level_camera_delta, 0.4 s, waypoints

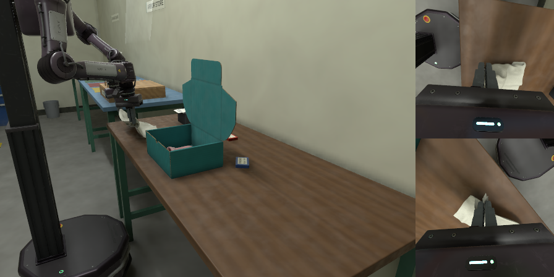R -346 350 1253, 8 100 4, -98 7 19, 3. L -472 350 1480, 8 100 4, 86 -9 50, 3. Base. Camera 446, 0 33 94, 100 0 0

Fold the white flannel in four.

R520450510500500499497 L520460510500500500498 B500499500
